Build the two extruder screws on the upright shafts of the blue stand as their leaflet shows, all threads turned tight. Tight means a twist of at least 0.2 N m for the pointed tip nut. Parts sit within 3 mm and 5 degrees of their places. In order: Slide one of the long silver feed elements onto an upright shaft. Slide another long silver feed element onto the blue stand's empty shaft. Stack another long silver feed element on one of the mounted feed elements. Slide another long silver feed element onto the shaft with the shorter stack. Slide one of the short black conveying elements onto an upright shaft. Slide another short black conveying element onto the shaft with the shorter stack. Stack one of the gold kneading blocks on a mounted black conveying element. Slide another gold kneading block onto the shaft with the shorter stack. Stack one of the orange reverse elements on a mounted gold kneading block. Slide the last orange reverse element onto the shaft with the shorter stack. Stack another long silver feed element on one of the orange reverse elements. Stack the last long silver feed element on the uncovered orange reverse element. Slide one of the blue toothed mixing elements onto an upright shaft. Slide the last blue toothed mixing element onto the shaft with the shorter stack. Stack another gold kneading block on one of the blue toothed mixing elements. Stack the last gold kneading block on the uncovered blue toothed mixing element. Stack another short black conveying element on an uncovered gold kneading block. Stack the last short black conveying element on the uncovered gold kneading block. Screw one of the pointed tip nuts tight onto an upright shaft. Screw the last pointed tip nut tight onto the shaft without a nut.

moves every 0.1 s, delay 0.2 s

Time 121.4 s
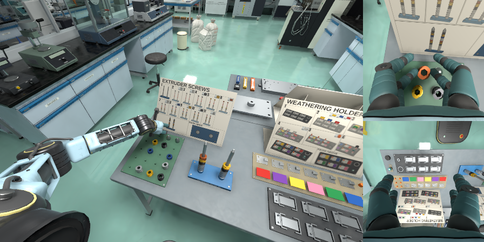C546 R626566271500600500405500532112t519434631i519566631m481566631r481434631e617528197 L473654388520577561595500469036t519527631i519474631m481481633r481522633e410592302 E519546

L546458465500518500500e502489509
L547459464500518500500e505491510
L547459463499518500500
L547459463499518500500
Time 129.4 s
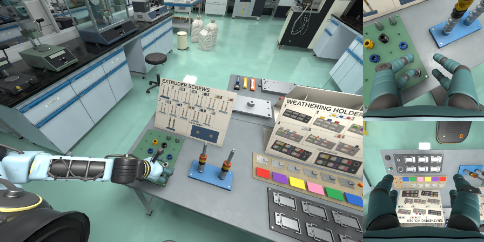C546 R626566272500600500405500532112t519434631i519566631m481566631r481434631e618528198 L480649327543580542571499430036t519526631i519474631m481474631r481526631e390576290 E519546

L443511522499490501500
L457510516500493501500
L474507510500496501500
L486504505
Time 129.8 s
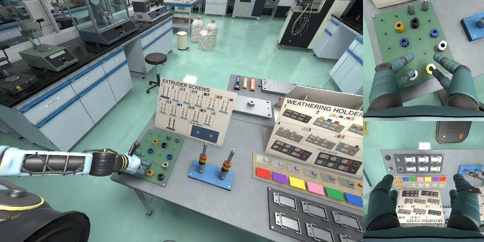C546 R626566272500600500405500532112t519434631i519566631m481566631r481434631e618528198 L457653336536581547580499440036t519526631i519474631m481474631r481527631e384563284 E519546

L495502501500499500500
hold
L499500499
hold
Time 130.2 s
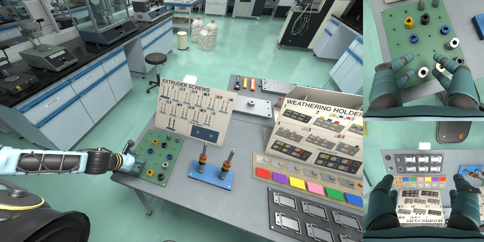C546 R626566272500600500405500532112t519434631i519566631m481566631r481434631e618528198 L452655338534581548581500442036t519526631i519474631m481474631r481527631e383561283 E519546

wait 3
L501499499
hold
hold
L500500499
hold
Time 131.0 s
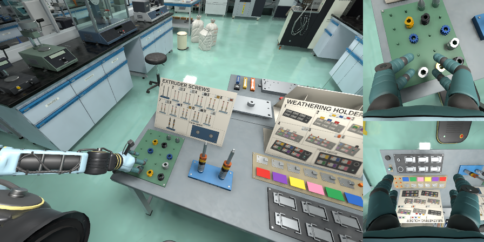C546 R626566272500600500405500532112t519434631i519566631m481566631r481434631e618528198 L452655338534581548581500442036t519526631i519474631m481474631r481527631e383561283 E519546

hold
L500510499
L500519499
L499523499
L499520499
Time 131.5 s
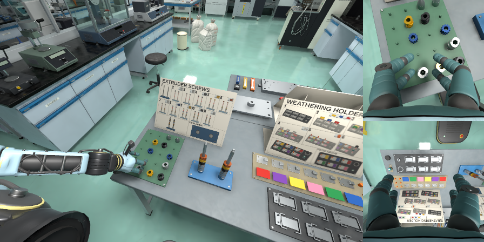C546 R626566272500600500405500532112t519434631i519566631m481566631r481434631e618528198 L452657338534581548581500442036t519526631i519474631m481474631r481527631e383562283 E519546

L499514499
L500508498
hold
L500501499
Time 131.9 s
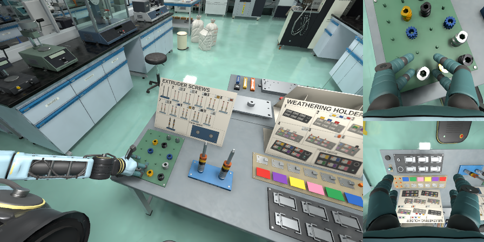C546 R626566272500600500405500532112t519434631i519566631m481566631r481434631e618528198 L452664338534581548581500442036t519526631i519474631m481474631r481527631e385567284 E519546

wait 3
Lm500508500r500492500
hold
Lm500508500r500492500
Lm500508500r500492500
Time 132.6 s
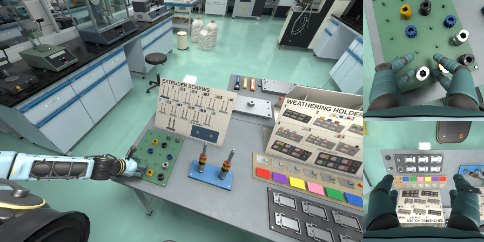C546 R626566272500600500405500532112t519434631i519566631m481566631r481434631e618528198 L452665338534581548581500442036t519526631i519474631m481475631r481525631e385568285 E519546

Lm500509500r500492500
Lm500510498r500491499
Lm500509498r500489497
Lr500486496
Lm500509498
hold
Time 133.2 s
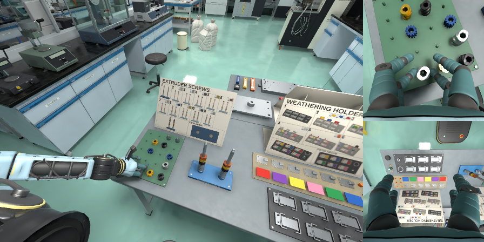C546 R626566272500600500405500532112t519434631i519566631m481566631r481434631e618528198 L452665338534581548581500442036t519526631i519474631m481480633r481520633e385568285 E519546

hold
L499494499
L500486499
L505472500500501500500
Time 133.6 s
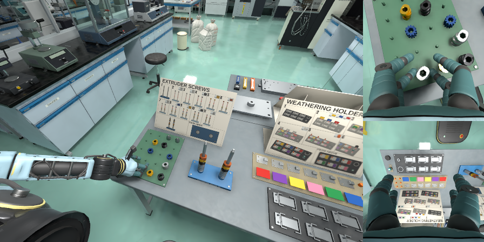C546 R626566272500600500405500532112t519434631i519566631m481566631r481434631e617528198 L452664338534581548581500442036t519526631i519474631m481479633r481519633e385568285 E519546

L512461499500503500500
L526453499500508500500
L540451498500512500500
L550452499500514500500
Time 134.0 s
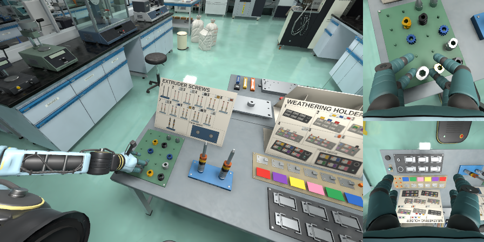C546 R626566272500600500405500532112t519434631i519566631m481566631r481434631e618528198 L455654338535581547580500440036t519526631i519474631m481478634r481518633e384563284 E519546

L555454498500514500500
L556455498500514499500
L557455498500515499500
L557456497500515499500e524525530
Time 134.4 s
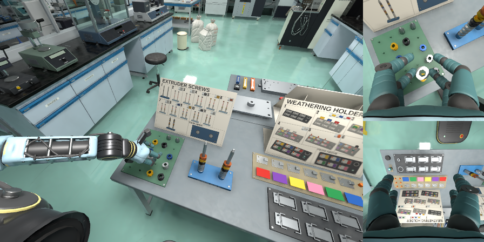C546 R626566272500600500405500532112t519434631i519566631m481566631r481434631e618528198 L473637338542581540569500428036t519526631i519474631m481478634r481518633e384563286 E519546

L556456497500515500500
L556456498501514500500
L557456498501514499500
L558457498500514499500
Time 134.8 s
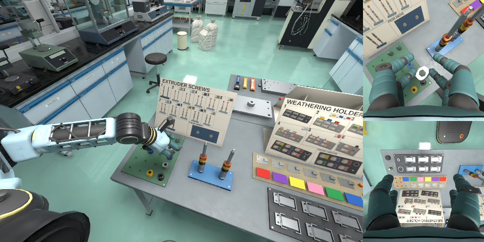C546 R626566272500600500405500532112t519434631i519566631m481566631r481434631e618528198 L494621337549581532554500416036t519526631i519474631m481478634r481518632e393572296 E519546

L557460497500514499500
L550471496500512499500e549503530
L541482496501509499500
L527492497501505499500
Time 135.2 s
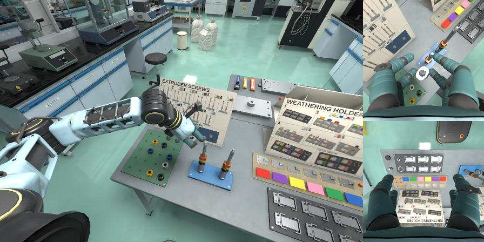C546 R626566272500600500405500532112t519434631i519566631m481566631r481434631e617528197 L516606336554581522539500408036t519526631i519474631m481478634r481518632e410579310 E519546

L514498498
L504500499
hold
hold
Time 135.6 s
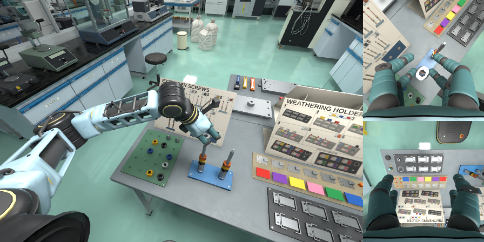C546 R626566271500600500405500532112t519434631i519566631m481566631r481434631e617528197 L525603335555581519533500405036t519526631i519474631m481478634r481518632e421579316 E519546

hold
L499500500500500500500
hold
L499499499
hold
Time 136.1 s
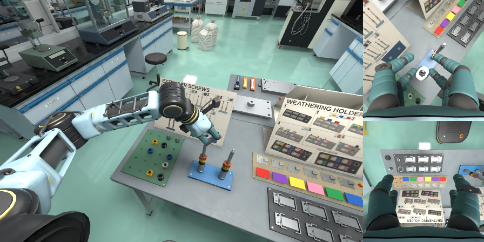C546 R626566272500600500405500532112t519434631i519566631m481566631r481434631e617528197 L526603336556581520533500406036t519526631i519474631m481478634r481518632e422580316 E519546

hold
hold
hold
L498499499
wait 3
L500502499
L501503499500499500500
L501504499500498500500
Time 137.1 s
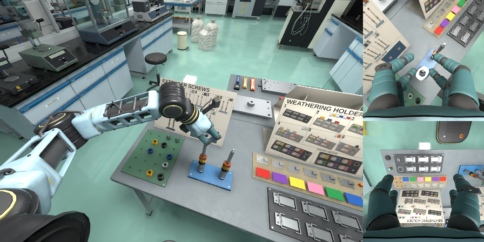C546 R626566272500600500405500532112t519434631i519566631m481566631r481434631e617528197 L526603336555581519533500406036t519526631i519474631m481478634r481518632e422579316 E519546

L500504499500498500500
L499507499
L498510499
L498512499
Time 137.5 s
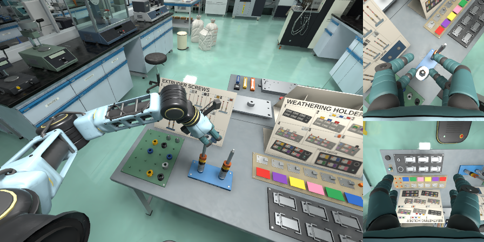C546 R626566272500600500405500532112t519434631i519566631m481566631r481434631e617528197 L526605336555581520535500406036t519526631i519474631m481478634r481518632e422580316 E519546

L499512499500499500500
L499513499500496500500
L499514499500493500500
L498518499
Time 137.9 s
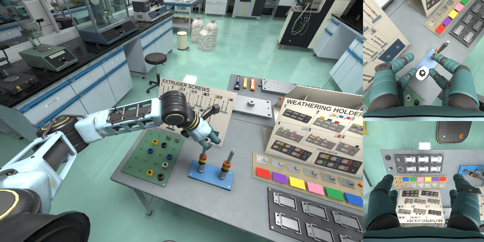C546 R626566272500600500405500532112t519434631i519566631m481566631r481434631e617528197 L526609336555581521535500407036t519526631i519474631m481478634r481518632e422582315 E519546

L498525499500497500500
L498532499
L499536499
L499532499e498509494
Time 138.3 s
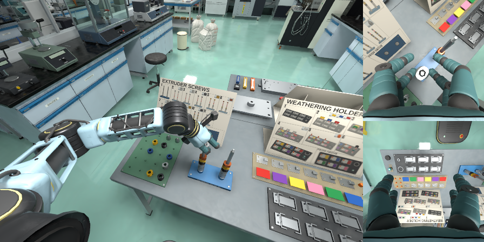C546 R626566272500600500405500532112t519434631i519566631m481566631r481434631e617528197 L526617336553581524541500409036t519526631i519474631m481478634r481518632e422585314 E519546

L499524499e498505496
L498515499
L498508499
hold
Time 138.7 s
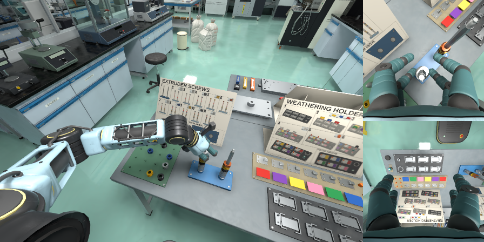C546 R626566272500600500405500532112t519434631i519566631m481566631r481434631e617529197 L526628336553581524541500409036t519526631i519474631m481478634r481518632e421589311 E519546

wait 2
Lm500508498r500498499
Lm500503500r500499500
Lt500501500i500499500m500499500r500501500
L499500499t500504500i500496500m500496500r500502500
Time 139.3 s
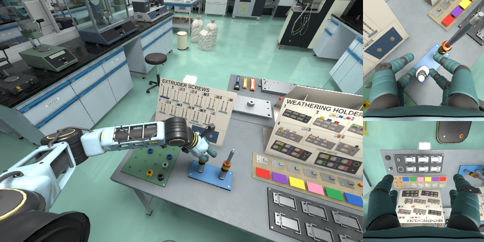C546 R626566272500600500405500532112t519434631i519566631m481566631r481434631e617529198 L526630336553581524541500409036t519526631i519474631m481478634r481519633e421589311 E519546

Lt500506500i500494500m500495499r500504499
Lm500488497r500514498
Lt500501500i500499500m500492498r500511499
Lm500497498r500507499
hold
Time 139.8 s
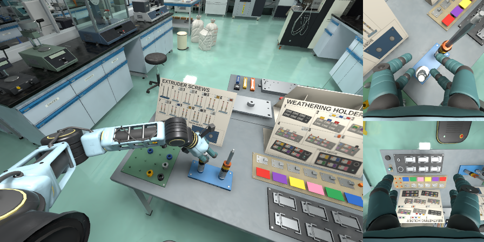C546 R626566272500600500405500532112t519434631i519566631m481566631r481434631e617529197 L526630336553581524541500409045t519531631i519469631m481472633r481525632e421589311 E519546

Lr500500499
Lm500501500r500499500
L499499500
L499498500
L498498500
L498499501
hold
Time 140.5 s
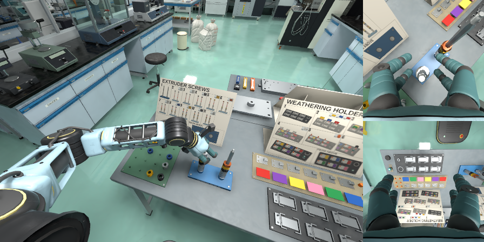C546 R626566272500600500405500532112t519434631i519566631m481566631r481434631e617529197 L526630336553581524541500409045t519531631i519470631m481469631r481531631e421589311 E519546

L499499500
hold
hold
L488498494500495500500t500498500i500503500m500504499r500496499
L476497488500490500500t500490498i500515497m500516496r500484496
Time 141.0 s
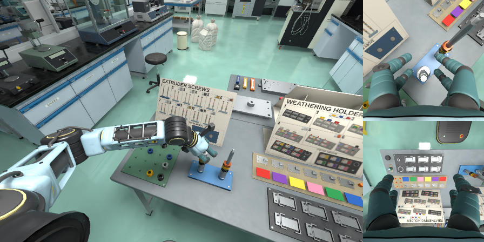C546 R626566272500600500405500532112t519434631i519566631m481566631r481434631e617529197 L526629336553581524541500409045t519531631i519470631m481469631r481530631e421589311 E519546

L461499482499483501500t500496500i500505500m500506499r500494499
L450504481498478501500t500488497i500518495m500518495r500482495
L447515489498476502500t500502501i500495501m500495502r500505502
L449526500498475502500i500493502
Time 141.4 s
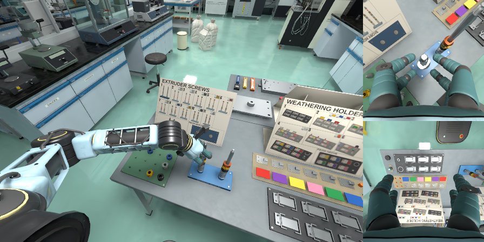C546 R626566271500600500405500532112t519434631i519566631m481566631r481434631e617529197 L519629333550581530551500414030t519525630i519478630m481478629r481521629e415589308 E519546

L453534511498474502500e478498483
L457538518498474502500r500505501e485500486
L459540522499475502500e491502489
L462540522499476502500
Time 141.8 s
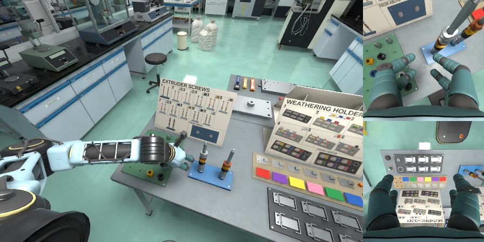C546 R626566272500600500405500532112t519434631i519566631m481566631r481434631e618529198 L500637332538583541575499434034t519526631i519475631m481475631r481524631e404588301 E519546

L468534519499479502500
L476526514499484501500
L485516508500491501500
L492509504
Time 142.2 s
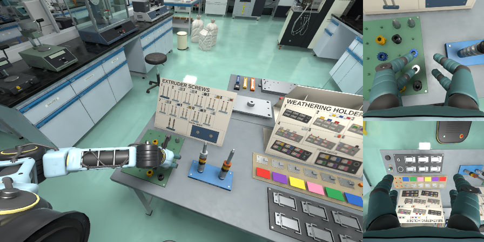C546 R626566272500600500405500532112t519434631i519566631m481566631r481434631e617528198 L486651340522584549591499459036t519526631i519474631m481474631r481526631e401589297 E519546

hold
L498501500
hold
hold
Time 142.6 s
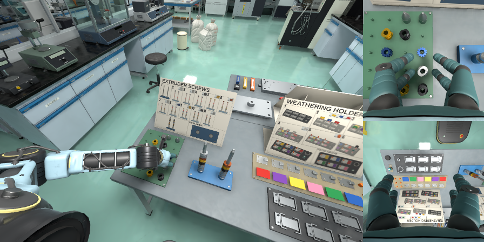C546 R626566272500600500405500532112t519434631i519566631m481566631r481434631e617528198 L482655343518585550594500467036t519526631i519473631m481474631r481526631e401590296 E519546

hold
L499510499
L499519499
L499523499
L499520499
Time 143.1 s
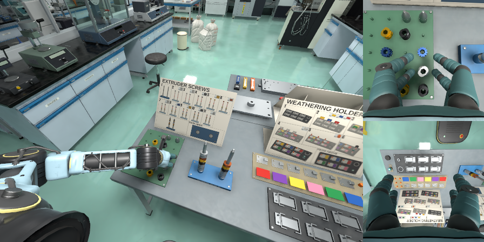C546 R626566272500600500405500532112t519434631i519566631m481566631r481434631e617528198 L482657343518585550594500467036t519526631i519473631m481474631r481526631e401590296 E519546

L499514499
L499508499
hold
hold
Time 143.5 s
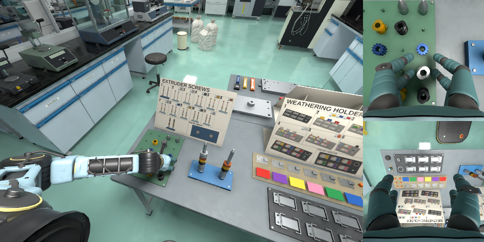C546 R626566272500600500405500532112t519434631i519566631m481566631r481434631e617528198 L482664343517585550594500467036t519526631i519473631m481474631r481526631e403593294 E519546

hold
Lm500508500r500492500
hold
Lm500508500r500492500
Lm500508500r500492500
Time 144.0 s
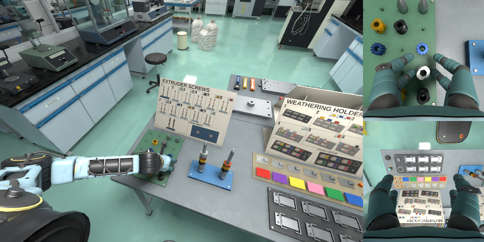C546 R626566272500600500405500532112t519434631i519566631m481566631r481434631e617528198 L482665343518585550594500467036t519526631i519473631m481477631r481523631e403594294 E519546

Lm500509500r500492500
Lm500510499r500491499
Lr500488497
Lr500486496
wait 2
L499494500
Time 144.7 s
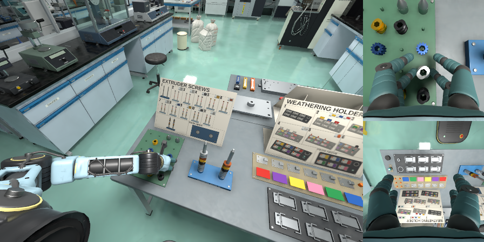C546 R626566272500600500405500532112t519434631i519566631m481566631r481434631e617528198 L482665343518585550594500467036t519526631i519473631m481479633r481520633e403594294 E519546

L500486500
L503472498500502500500
L508459496500504500500e495485508
L519449490500509500500e499485512
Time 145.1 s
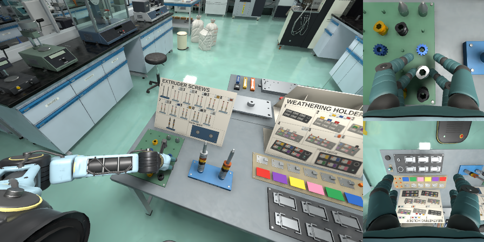C546 R626566272500600500405500532112t519434631i519566631m481566631r481434631e617528198 L482662343518585550594500466036t519526631i519473631m481478634r481519633e403593294 E519546

L530444485500514500500
L538444481500517500500
L543446479499518500500
L545447478499518500500
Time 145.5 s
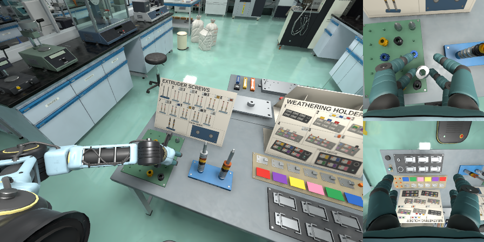C546 R626566272500600500405500532112t519434631i519566631m481566631r481434631e617529198 L490643339524585548589500455036t519526631i519473631m481478634r481519633e402588298 E519546

L545447477500518500500e533500526
L545446477500518500500e538497528
L546447478500518500500e544495528
L550451482500519499500e551494526
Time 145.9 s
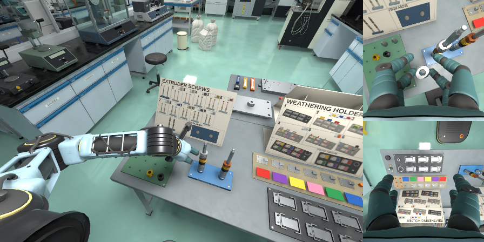C546 R626566272500600500405500532112t519434631i519566631m481566631r481434631e617528198 L507624331533585541577500436036t519526631i519473631m481478634r481519633e411589306 E519546

L555457486500519499500e556492524
L561468495500518499500e558490520
L564479502500517500500
L557489506500515499500
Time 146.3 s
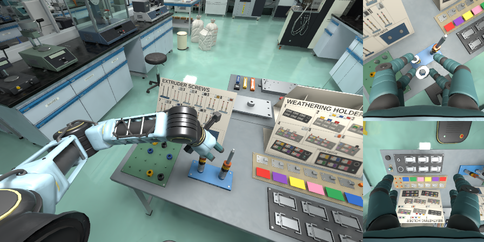C546 R626566272500600500405500532112t519434631i519566631m481566631r481434631e617528198 L526607325542585532560500420036t519526631i519473631m481478634r481518633e429587316 E519546

L545496507500511499500
L528499505500507499500
L514499503
L504499501
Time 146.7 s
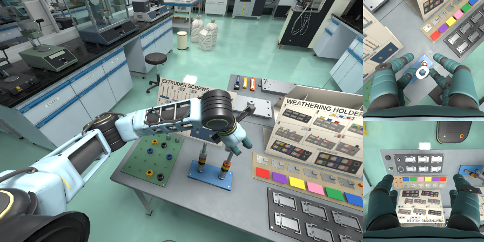C546 R626566272500600500405500532112t519434631i519566631m481566631r481434631e617528197 L546603327546586524546500411036t519526631i519473631m481478634r481518633e448583319 E519546

hold
L499500500
hold
hold
